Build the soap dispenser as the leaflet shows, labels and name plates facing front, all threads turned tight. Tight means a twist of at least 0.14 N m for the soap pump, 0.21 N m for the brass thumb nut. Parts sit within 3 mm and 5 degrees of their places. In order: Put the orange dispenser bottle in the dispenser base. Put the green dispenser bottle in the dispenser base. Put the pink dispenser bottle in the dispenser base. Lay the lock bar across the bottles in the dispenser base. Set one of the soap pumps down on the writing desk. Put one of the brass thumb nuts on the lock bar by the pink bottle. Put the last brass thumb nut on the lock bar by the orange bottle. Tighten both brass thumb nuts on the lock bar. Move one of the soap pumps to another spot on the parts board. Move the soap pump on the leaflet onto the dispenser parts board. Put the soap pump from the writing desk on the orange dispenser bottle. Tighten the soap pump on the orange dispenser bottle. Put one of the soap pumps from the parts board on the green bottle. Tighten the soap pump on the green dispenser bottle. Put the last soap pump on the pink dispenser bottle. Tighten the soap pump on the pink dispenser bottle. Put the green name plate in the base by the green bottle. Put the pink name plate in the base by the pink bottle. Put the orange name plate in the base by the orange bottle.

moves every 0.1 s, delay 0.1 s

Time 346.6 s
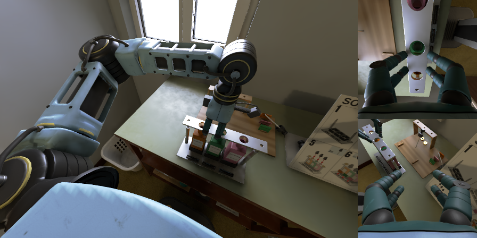C551 R605563277463564568588500547059t519462631i519538631m481538631r481462631e610588195 L526583310501600500460501408036t519526630i519473631m481474631r481526631e452535327

hold
L499499499
hold
L499501499
L499504499
L499506500
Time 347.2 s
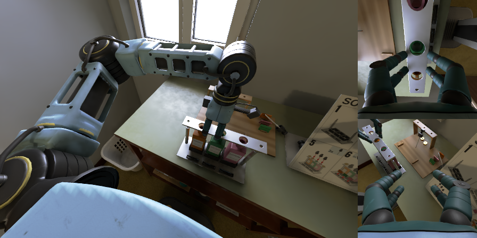C551 R605563277464564568588500547059t519462631i519538631m481538631r481462631e610588195 L526583310500600500460500408036t519526630i519473631m481474631r481526631e452535327

L499506500500499499500
L499506500
L499505499
L499505499
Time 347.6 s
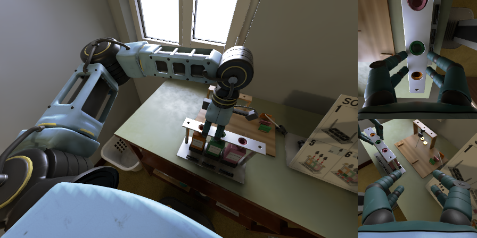C551 R605563277464564568588500547059t519462631i519538631m481538631r481462631e610588195 L527586310501600500461500408036t519526630i519473631m481474631r481526631e452537328

L499506499e500499500
L498506499
L498506500
L498505500
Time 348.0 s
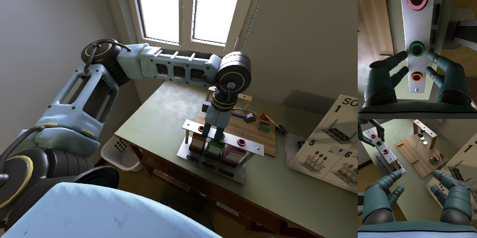C551 R605563277464564568588500547059t519462631i519538631m481538631r481462631e610588195 L527588310501600500461500408036t519526630i519473631m481474631r481526631e452537328

L499506500
L499504499
L499502499
hold
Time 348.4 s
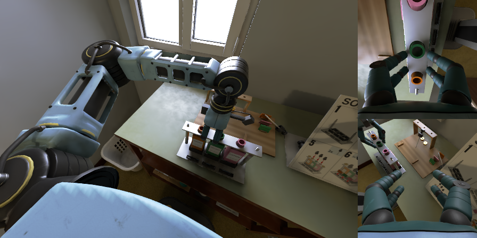C551 R605563277464564568588500547059t519462631i519538631m481538631r481462631e610588195 L527590310501600500461500408036t519526630i519473631m481474631r481526631e452538328

hold
Lt500493499i500513497m500513497r500487497
Lt500499500i500499500m500501500r500501500
Lt500502500i500498500m500498500r500502500
Lt500504500i500496500m500496500r500504500
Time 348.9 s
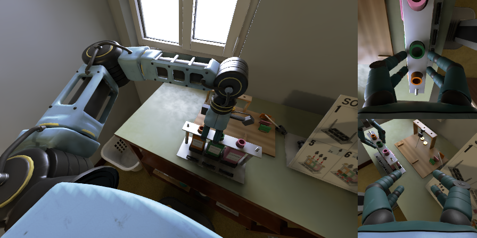C551 R605563277464564568588500547059t519462631i519538631m481538631r481462631e610588195 L527591310501600500461500408039t519527631i519472631m481472631r481527631e452538328

L499501500t500507500i500494500m500493500r500507500
Lm500493500
Lm500496500r500504500
Lt500501500
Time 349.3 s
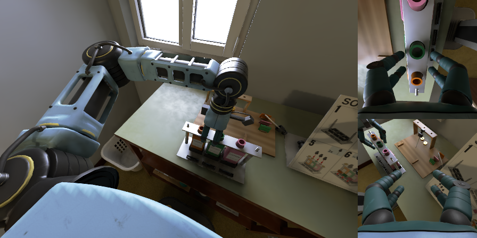C551 R605563277464564568588500547059t519462631i519538631m481538631r481462631e610588195 L527591310501600500461500408050t519533631i519467631m481466631r481533631e452538328

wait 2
L498489499
L499479501499500499500
L503473508496496495500
L508474519492490489500
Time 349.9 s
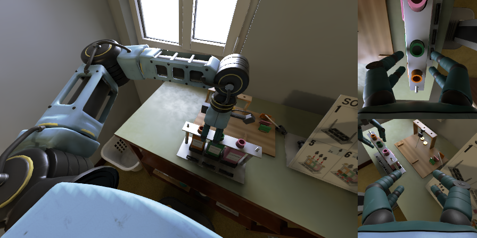C551 R605563277464564568588500547059t519462631i519538631m481538631r481462631e610588195 L526588310501600499461500408052t519534631i519466631m481466631r481534631e451537328

L514483532486483482500
L519492542481478475500
L522498547481475471500
L522501548483473468500
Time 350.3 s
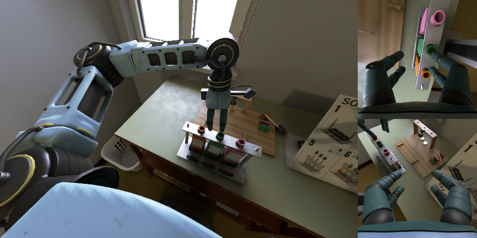C551 R605563277464564568588500547059t519462631i519538631m481538631r481462631e610588195 L532581319522597487477492403052t519534631i519466631m481466631r481534631e444540329

L523502548486473466500
L522504547489473465500e468531495
L521514544492475466500e474530494
L518526539495477469500e480533493
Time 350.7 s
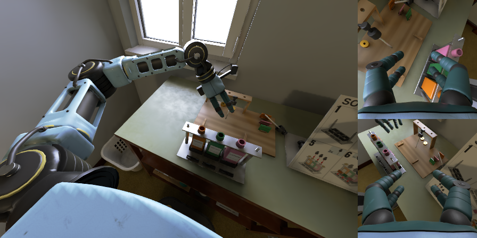C551 R605563277464564568588500547059t519462631i519538631m481538631r481462631e610588195 L541581337562577484503477403052t519534631i519466631m481466631r481534631e434551328

L516539533498480472500
L514546528500483475500
L513547524500485478500
L511544520500486481500
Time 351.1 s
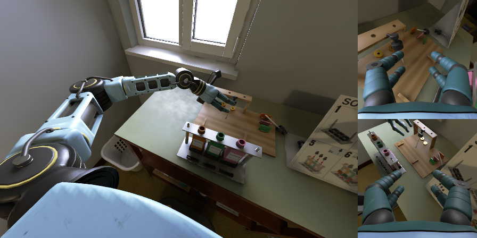C551 R605563277464564568588500547059t519462631i519538631m481538631r481462631e610588195 L548592350586550500518469407052t519534631i519466631m481466631r481534631e429564325

L509536516501489485500
L506526511501491489500
L503515506
hold
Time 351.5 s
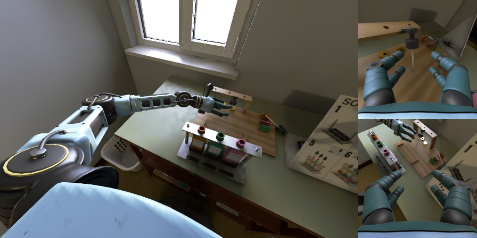C551 R605563277464564568588500547059t519462631i519538631m481538631r481462631e610588195 L552605357594533512524465409052t519534631i519466631m481466631r481534631e430576322

hold
hold
hold
hold
hold
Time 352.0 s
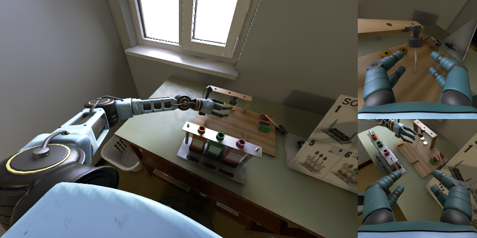C551 R605563277464564568588500547059t519462631i519538631m481538631r481462631e610588195 L553607358594531515526465410052t519534631i519466631m481466631r481534631e431578321

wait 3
L502501499t500488500i500512500m500512500r500488500
L505502500
L506503500t500488500i500512500m500512500r500488500
L506503500t500498500i500504499m500504499r500496499
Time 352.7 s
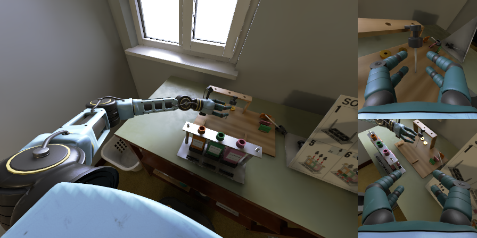C551 R605563277464564568588500547059t519462631i519538631m481538631r481462631e610588195 L554607358594531515526465410033t519524631i519475631m481475631r481525631e432578322

L506504500t500493498i500511497m500511497r500489497
L506504501t500498499i500503499m500503499r500497499
L506504501t500493498i500511497m500511497r500489497
L506503500t500499501i500500501m500500501r500500501
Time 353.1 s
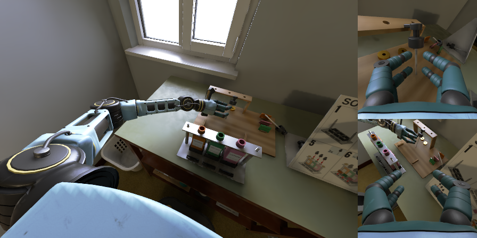C551 R605563277464564568588500547059t519462631i519538631m481538631r481462631e610588195 L556609358594531515525465410020t519518630i519482630m481482630r481517630e434579321

L505503500t500498500i500505499m500505499r500495499
L506503500t500503502i500496502m500496502r500504502
L507504501t500497499i500506499m500506499r500494499
L507505501t500501501i500497502m500497502r500503502
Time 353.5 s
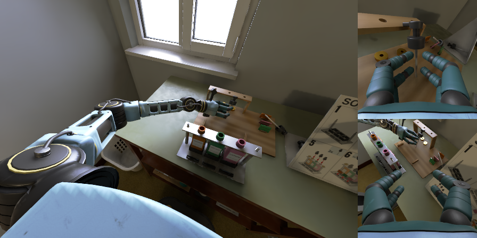C551 R605563277464564568588500547059t519462631i519538631m481538631r481462631e610588195 L559611359594531515525465410016t519517631i519485630m481484630r481515630e437581321

L505503500m500498501r500503501
Li500496501
L500500499
hold
hold
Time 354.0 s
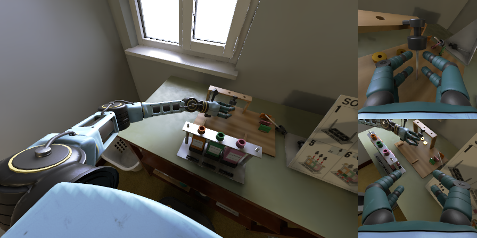C551 R605563277464564568588500547059t519462631i519538631m481538631r481462631e610588195 L561612359594531515526465410018t519518631i519483631m481483631r481517631e440582321

Lt500495500i500505500m500505500r500495500
hold
Lt500495500
Lt500495500i500505500m500505500r500495500
Lt500495500i500505500m500505500r500495500
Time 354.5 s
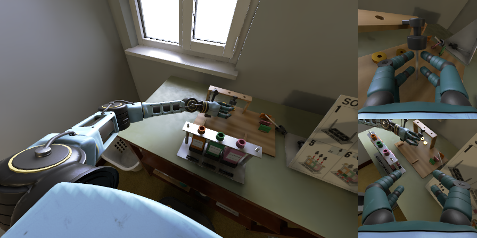C551 R605563277464564568588500547059t519462631i519538631m481538631r481462631e610588195 L561612359594531515526465410010t519513631i519487631m481487631r481513631e440582321

Lt500495500m500505500r500495500
Li500505500m500505500r500495500
Lt500497498i500504498m500504498r500496498
Lt500492496i500512494m500512494r500489494
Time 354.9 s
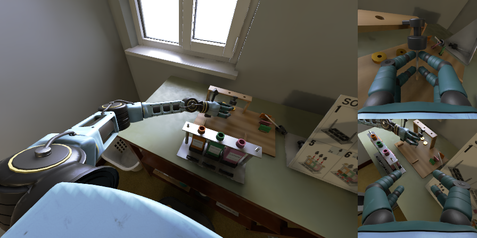C551 R605563277464564568588500547059t519462631i519538631m481538631r481462631e610588195 L561612359594531515526465410003t519509632i519490631m481491632r481510632e440582321

Lt500488493i500518490m500518490r500482490
Lt500488494i500519490m500519490r500482490
Li500518491
hold
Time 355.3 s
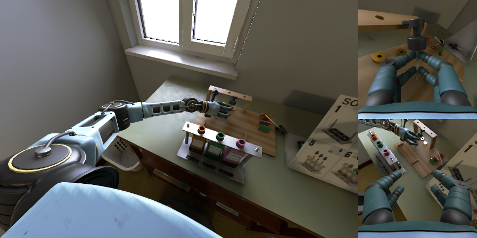C551 R605563277464564568588500547059t519462631i519538631m481538631r481462631e610588195 L561612359594531515526465410000t519507630i519492631m481492631r481508630e440582321

Lr500483491
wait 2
L497488500
L494479500501501501500
L485479502504505509500
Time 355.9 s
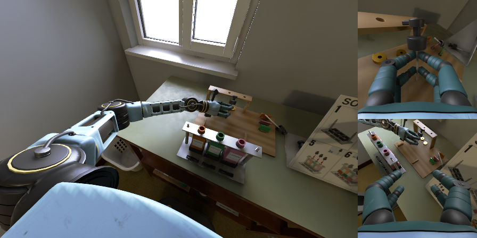C551 R605563277464564568588500547059t519462631i519538631m481538631r481462631e610588195 L560610359594531515525465410000t519507630i519492631m481492631r481508630e439581321

L474488504507509519500
L463495507510512527500
L457500508512514531500
L454501508513515532500
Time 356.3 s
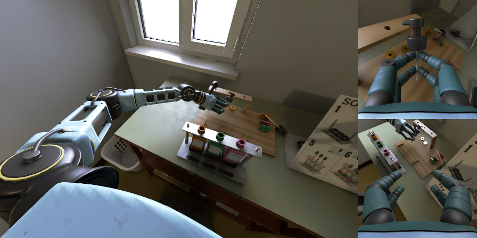C551 R605563277464564568588500547059t519462631i519538631m481538631r481462631e610588195 L551607361586551509522479405000t519507630i519492631m481492631r481508630e435571325

L454502507514516533500e496468506
L454502507516515532500
L454502507517515532500
L453502507519515530500
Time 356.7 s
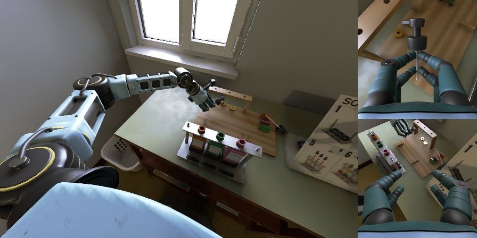C551 R605563277464564568588500547059t519462631i519538631m481538631r481462631e610588195 L534608363562579507508503400000t519507630i519492631m481492631r481508630e432560327

L454503507521516529500
L454504506523515528500
L454504506524515527500
L454504506525515526500
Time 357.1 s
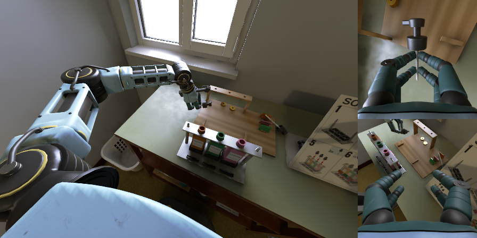C551 R605563277464564568588500547059t519462631i519538631m481538631r481462631e610588195 L517610366534592521484527405000t519507630i519492631m481492631r481508630e428553326

L454504505525515524500
L458504505524513522500
L464505504521511519500
L475507502515508513500
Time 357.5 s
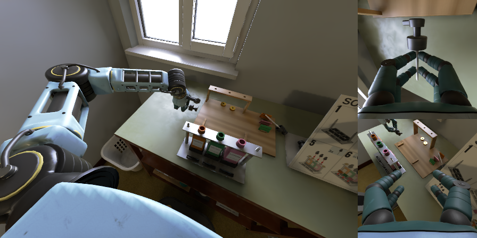C551 R605563277464564568588500547059t519462631i519538631m481538631r481462631e610588195 L501611368513589544458545421000t519507630i519492631m481492631r481508630e422550324

L484511501509506508500
L492514500504503504500
L496515500
L499510500500500501500
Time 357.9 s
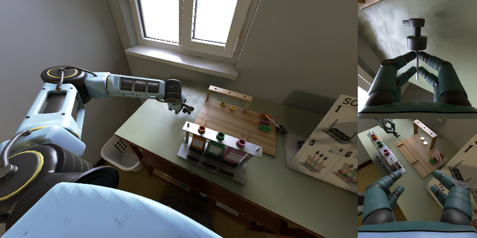C551 R605563277464564568588500547059t519462631i519538631m481538631r481462631e610588195 L496615369508584553449549429000t519507630i519492631m481492631r481508630e419551323

L499505499
hold
hold
hold
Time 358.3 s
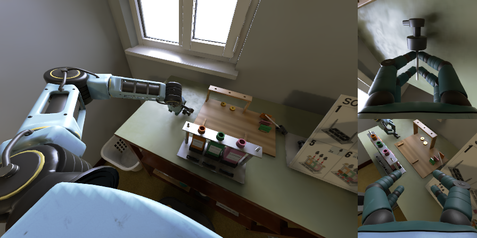C551 R605563277464564568588500547059t519462631i519538631m481538631r481462631e610588195 L496617369507585553448548429000t519507630i519492631m481492631r481508630e419552323

Lt500492497i500514493m500514493r500487494
Lt500497499i500505498m500505498r500496498
Lt500501500i500499500m500499500r500501500
Lt500503500i500497500m500497500r500503500
Lt500505500i500495500m500495500r500505500
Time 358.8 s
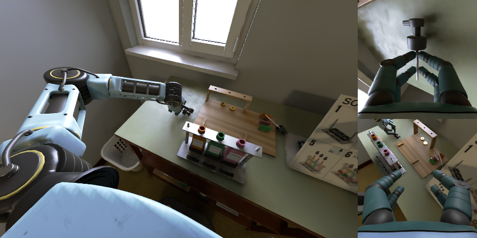C551 R605563277464564568588500547059t519462631i519538631m481538631r481462631e610588195 L496617369507585553448548429003t519509631i519490631m481491631r481510631e419552323

Lt500511500i500489500m500489500r500511500
Li500491500r500509500
Lt500506500i500494500m500494500
hold
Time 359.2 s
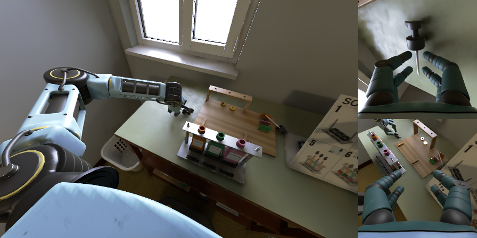C551 R605563277464564568588500547059t519462631i519538631m481538631r481462631e610588195 L496617369507585553448548429022t519519631i519481631m481481631r481519631e419552323

hold
hold
hold
hold
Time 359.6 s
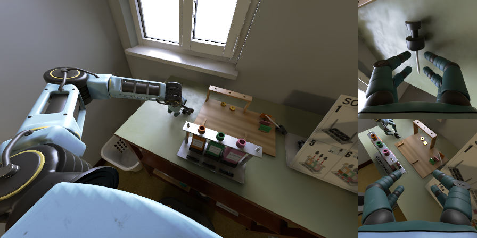C551 R605563277464564568588500547059t519462631i519538631m481538631r481462631e610588195 L496617369507585553448548429024t519520631i519480631m481480631r481520631e419552323

hold
L499489496t500504500i500496500m500495500r500504500
L500479491500499499500t500510500i500490500m500490500r500510500
L510472484496496492500i500491500
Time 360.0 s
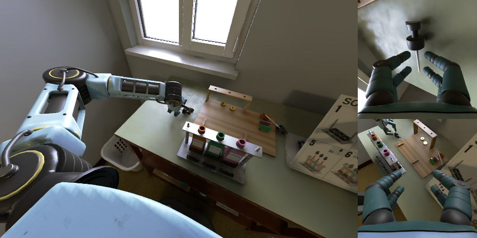C551 R605563277464564568588500547059t519462631i519538631m481538631r481462631e610588195 L496615368507585553448548429028t519522631i519478631m481478631r481522631e419552323

L524474478491492484500e504491501
L539483475485488476500
L550492475481485470500
L556498480479483464500
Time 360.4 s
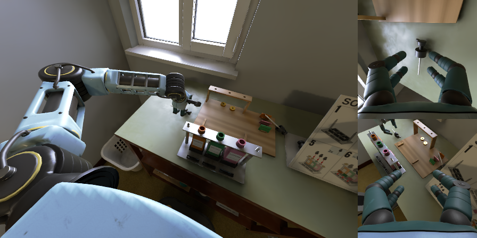C551 R605563277464564568588500547059t519462631i519538631m481538631r481462631e610588195 L506608361520587544467548419043t519530631i519471631m481471631r481530631e419549323

L558500486480482460500
L557501497483481458500
L556502507486481456500
L554505520489481455500
